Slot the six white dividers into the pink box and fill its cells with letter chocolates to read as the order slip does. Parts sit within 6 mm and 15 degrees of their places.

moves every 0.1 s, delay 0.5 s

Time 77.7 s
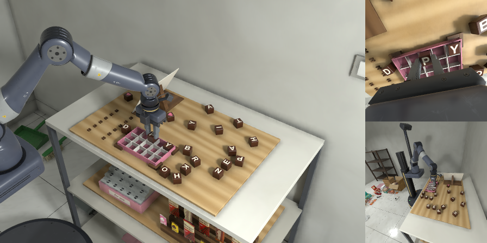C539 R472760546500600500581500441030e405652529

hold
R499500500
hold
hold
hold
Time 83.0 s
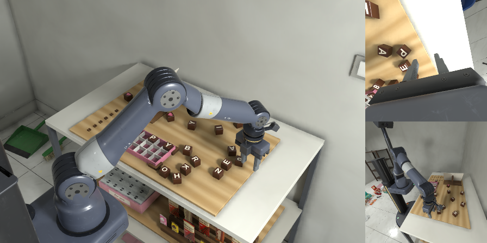C539 R561755505504600503566500425044e490654475

R510500540501514497500
R507500529501510498500
R503500516501506499500
R501499506501503499500
R500499502
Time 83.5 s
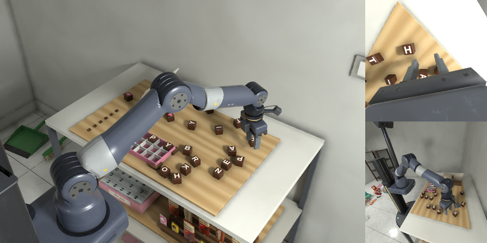C539 R568756534510599504538500407044e493668490

hold
hold
hold
hold
hold
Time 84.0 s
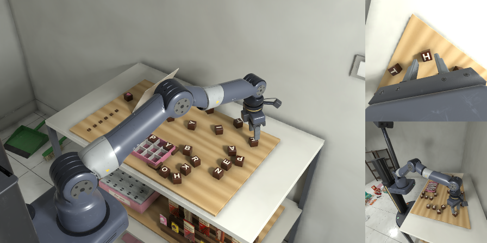C539 R571757546513599503524500403044e494679498

hold
hold
R500499499
hold
R500499499
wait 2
R500503499
R500507499
R501511499
R501514499
R500513499
R500508499500500500484
R499504499
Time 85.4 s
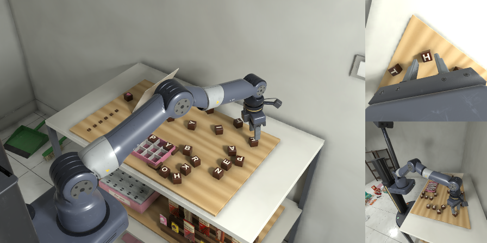C539 R571757546514599504525500403044e495679498

hold
hold
hold
hold
R499493500
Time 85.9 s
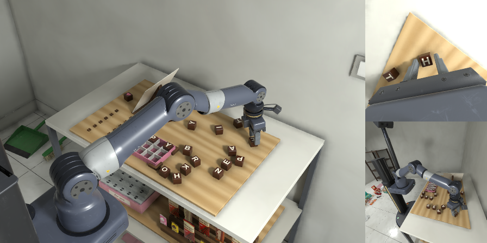C539 R572763546513599503525500403038e496682498

R498485499
R491474498500498499500
R481468496500496500500
R466472493500492500500
R453483490500489500500
R446493488500488500500
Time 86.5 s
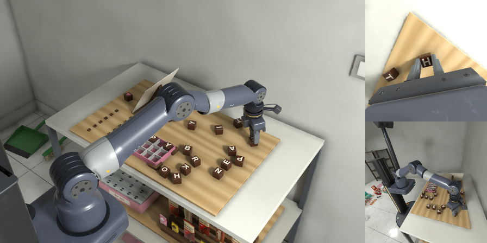C539 R572762546513599503525500403030e496682498

R445499488500488500500
R444502488500488501500
R445502488500489501500
R444502488499488500500
R444501488499488500500
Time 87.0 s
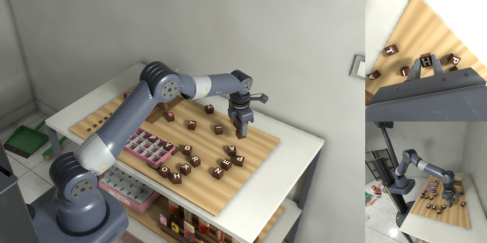C539 R555750542514599505537500407030e485661494

R445501488500488501500
R444502487500488501500
R445502488500488501500
R446501489500488500500
R448501489500488500500
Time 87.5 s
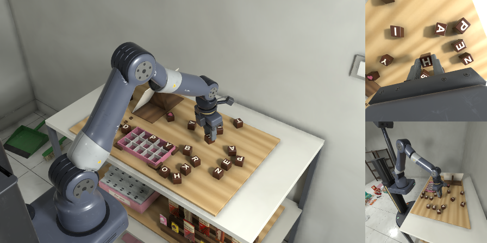C539 R525751536512599508557499418030e469643488

R455501490500490501500
R468501493500493501500
R480500495500496501500
R491500497500498500500
hold
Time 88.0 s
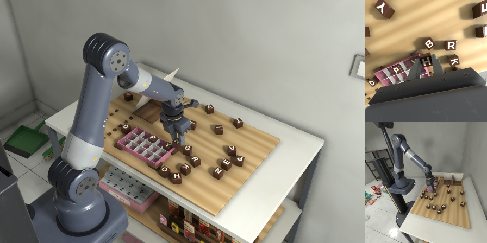C539 R495752530510599511575499433030e453632481

hold
hold
hold
hold
hold
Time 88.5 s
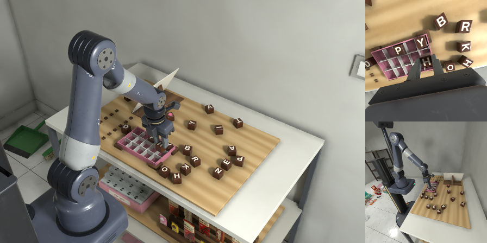C539 R482753527509599512581500441030e445629478

hold
R500503502499500501500
R500508504
R500511503
R500511501
R499509501
R499508501
R500507501
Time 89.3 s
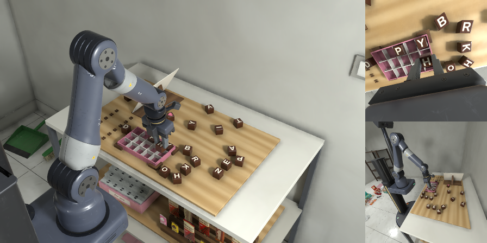C539 R483754528508599511581500441030e446629479

R501507501
R500506500
R500505499
R500504499
R500504499500500500504
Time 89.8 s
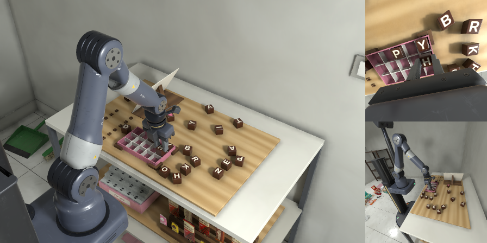C539 R482759529508599511581500441030e448632483

hold
R500501499
hold
hold
hold
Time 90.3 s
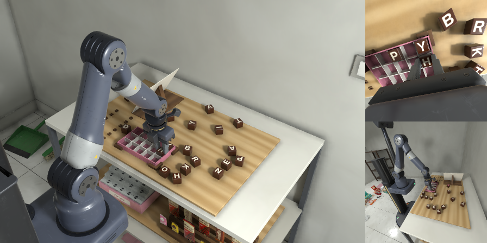C539 R483762529508599511581500441030e450633485

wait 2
R500494500
R501489499
R506485497500502500500
R514483495499504501510
R526487490497507502500
R537494487497510503500
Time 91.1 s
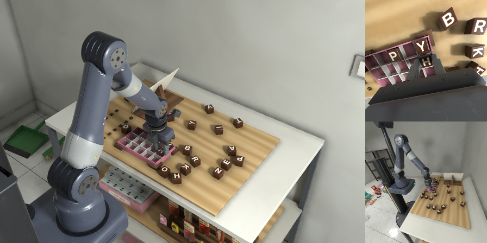C539 R483763529508599510581500441034e451634486

R543499485496512504500
R543502484496512504500
R539503485497511503500
R533503487497510503500
R522501492498507502500
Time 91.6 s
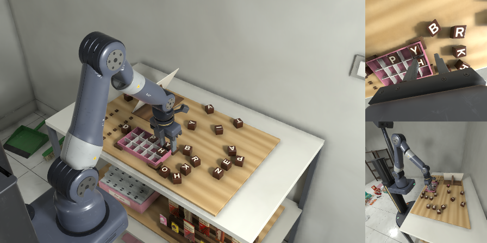C539 R491756526507600507576500435044e451632482

R513501495499504501500
R506500497
hold
hold
hold
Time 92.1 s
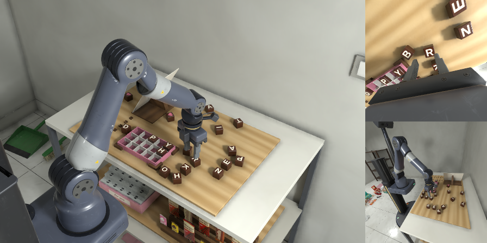C539 R512757519500600501561500421044e464637482

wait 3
R499503499
R499507499
R499512499
R499515500
R499513500
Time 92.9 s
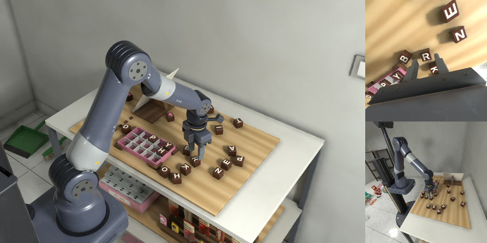C539 R514757518500600500559500419044e466639482

R500509499500500499484
R500505499
hold
hold
hold
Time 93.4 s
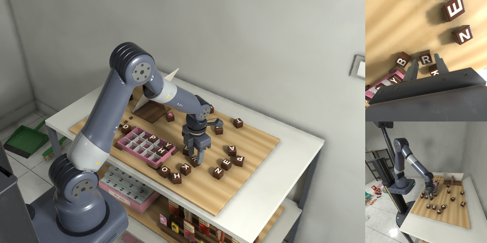C539 R514763518500600500559500419044e468641484

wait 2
R499493499
R498486500
R493476503500499500500
R485470506500497500500
R470475512500494500500
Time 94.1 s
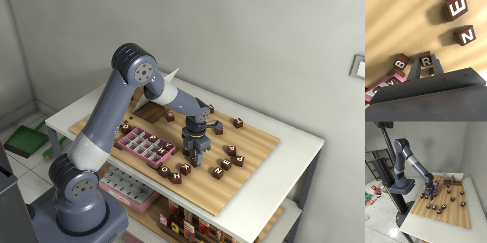C539 R514765518500600500559500419030e469642485

R458486517500492501500
R452494521500491501500
R451500521500491500500
R451503521500491500500
R451503521500491501500
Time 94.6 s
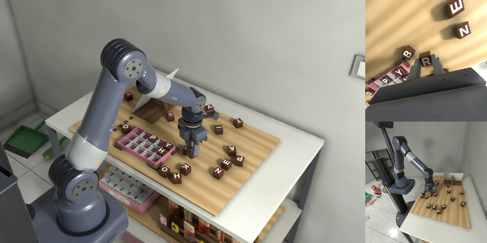C539 R509754520501600500562500421030e463637482

R455502520500491501500
R460502517500492500500
R472502512501495500500
R483501507501497501500
R493500503
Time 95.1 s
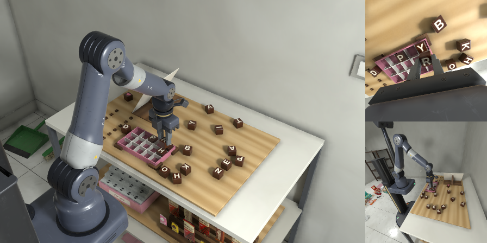C539 R483753532501600500574499433030e450632484

hold
hold
hold
hold
hold
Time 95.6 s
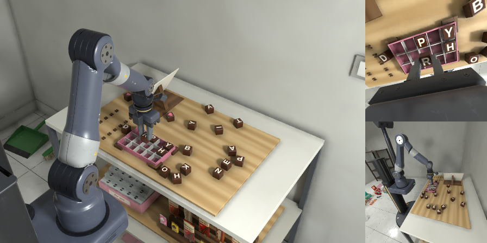C539 R467754539500600500581500441030e442632488

hold
R500503499
R501508499
R501511499
R501511499
R501511499
R501510500
R500509500
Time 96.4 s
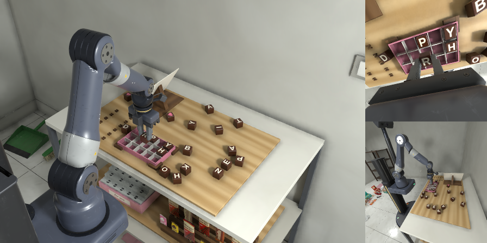C539 R467755539500600500581500441030e442632488

R500508499
R501506499
R502504500500500500504
R501502500
R500501499
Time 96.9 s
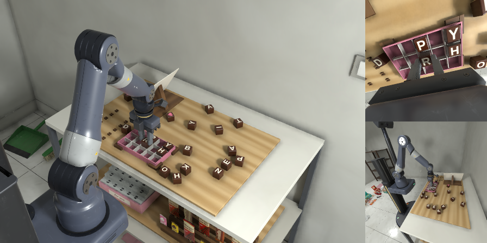C539 R467761539500600500581500441030e445635492

R500500499
hold
hold
hold
hold
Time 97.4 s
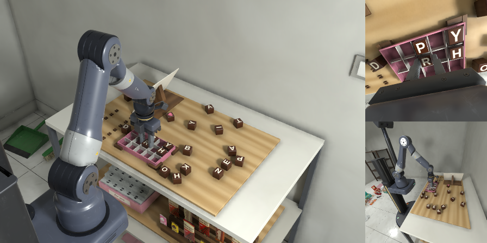C539 R468764539500600500581500441034e446636495

R500494499
R501487500
R509481503500501499500
R519479506501503499510
R532484512502505498500
R543492516503506498500
R549497518503507498500
R550499519503508497500
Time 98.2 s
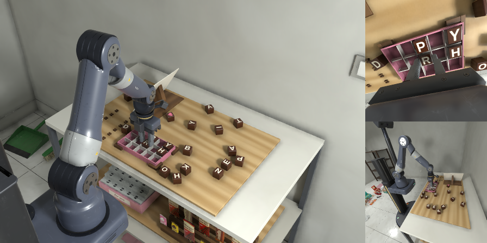C539 R468761539500600500581500441034e445635493

R549501519503508496500
R551501519504508496500
R551501519503508497500
R549500518503508497500
R549500518503507496500
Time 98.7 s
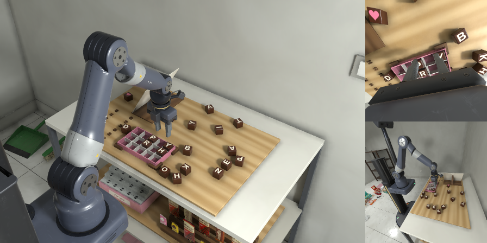C539 R486755547503600503575500434044e451637493

R550500518503507496500
R549501519503508496500
R549501519503508496500
R550500519503508496500
R550500517502507496500
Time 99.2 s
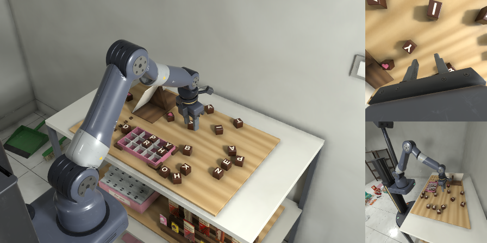C539 R513755558509599508564500423044e464648500

R545500516502506496500
R539500515502506496500
R528499511502505497500
R517499506
R508498502501501499500
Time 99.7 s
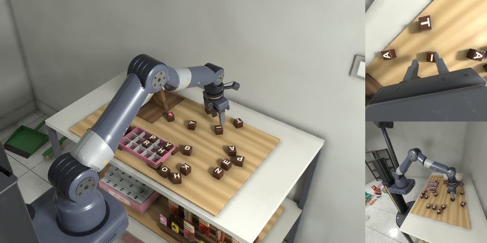C539 R541756568517598510552500415044e477664506

hold
hold
hold
hold
hold
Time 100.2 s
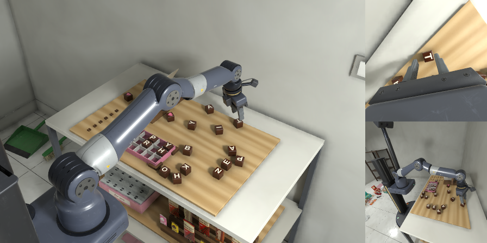C539 R559756575523597511544500410044e486683511

hold
R499503498
R500507497
R500511497
R500513497
R500511498
R500508498500500500484
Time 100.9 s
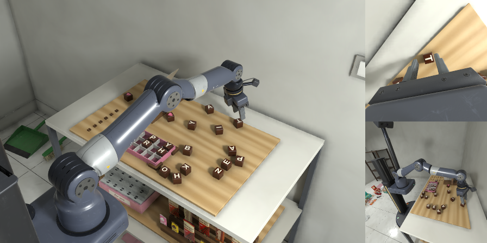C539 R559756575523597511543500410044e486683511

R499504499
R499502499
hold
hold
R499494499
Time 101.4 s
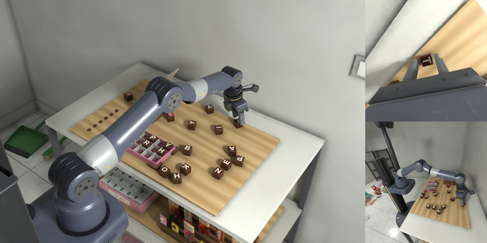C539 R560763575523597511543500410043e487685511

R498486499500499499500
R494475497500496499500
R488469494500492500500
R475473489500483500500
R463483483500475500500
R455491480500470500500
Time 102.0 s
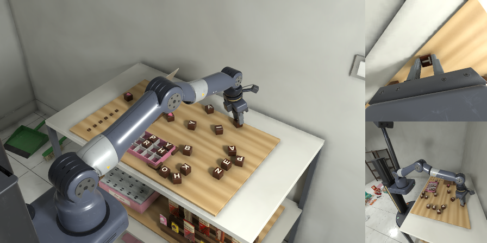C539 R559762574523597511544500410030e487685511

R452498478500467500500
R449502477500465500500
R450502477500466500500
R449502476499465501500
R450501476499466501500
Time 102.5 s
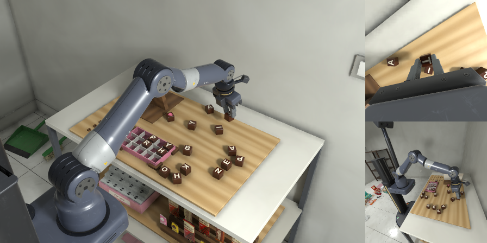C539 R547750569520596518568499427030e480665505

R449501476500466500500
R448502476500465500500
R448502476499464500500
R450501476499465500500
R450501475500466501500
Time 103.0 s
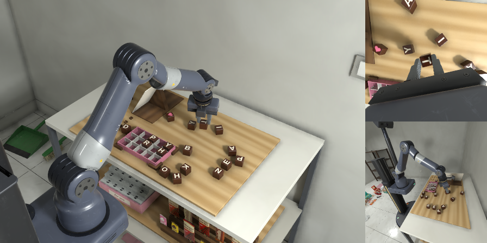C539 R520751557505597526599499483030e469646494

R453501476500468501500
R460501479499472500500
R467501483499476500500
R477501488500483500500
R487500493500491500500
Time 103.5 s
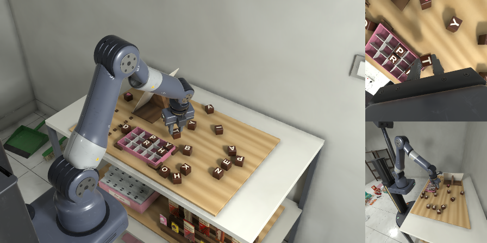C539 R492752544489597523588499547030e458637486

R494500496500496501500
hold
R500500499
hold
hold
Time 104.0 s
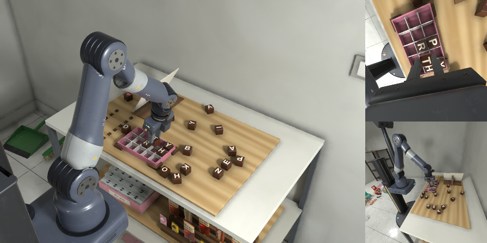C539 R474753534480597516561499579030e451632482

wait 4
R500503499
R500507499
R500510499
R500511499500500499500
R500512499
R499511499
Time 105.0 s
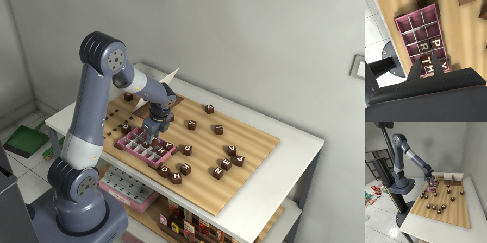C539 R474753534479597515559500581030e451632482

R500509499
R500507499
R500506499
R499504499500500500504
R499503499
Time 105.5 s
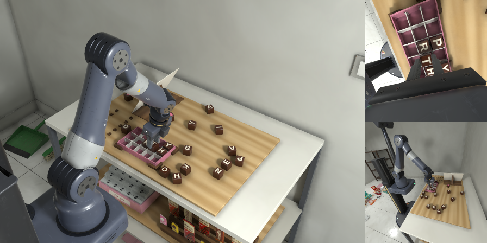C539 R473759534480597515559500581030e453634485

hold
hold
hold
hold
hold
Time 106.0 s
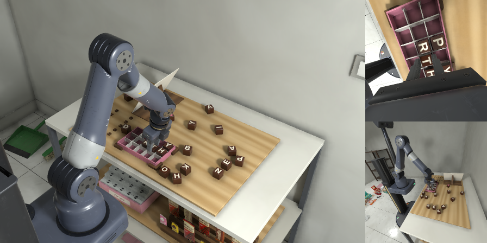C539 R473763534480597515559500581034e455636488

R500493499
R501487500500499500500
R508483506499498499500
R516483515498496498510
R525489525497494496500
R533495532496492494500
R538499537496491493500
R537502537497491493500
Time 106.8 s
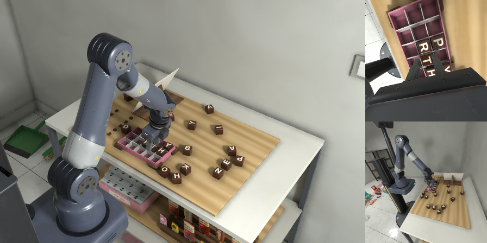C539 R473760534480597515559500581034e454635486

R538503537497491493500
R538502536497491493500
R535502534498491494500
R530501529499492494500
R521500520500495495500
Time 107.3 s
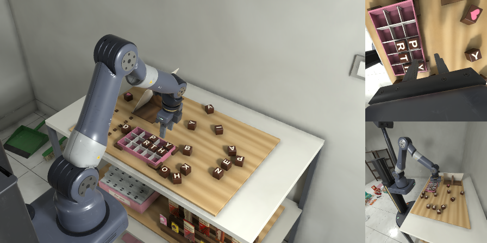C539 R488755548487599507548501587044e458640494

R513500512500497497500
R506500505
hold
hold
hold
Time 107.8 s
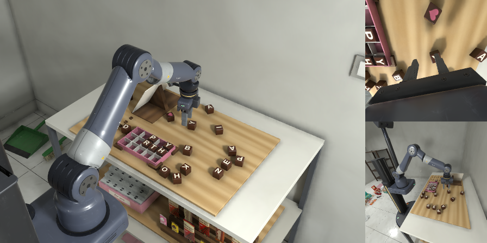C539 R507757567498600500533501594044e466656508

R500499499
hold
hold
R501503499
R501507498
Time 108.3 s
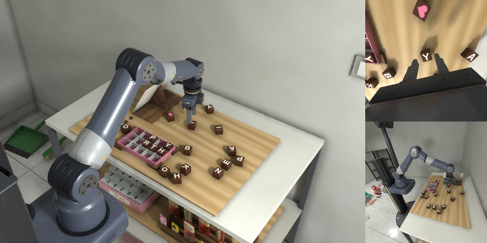C539 R511757571500600500531500595044e467659510

R501511498
R501514498
R501513499
R500508499
R499503499
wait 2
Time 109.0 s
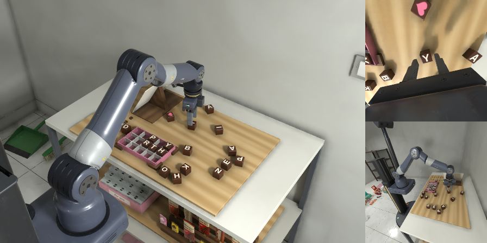C539 R511761571500600500531500595044e468660511

R500499499500500500484
hold
R500500499
hold
hold
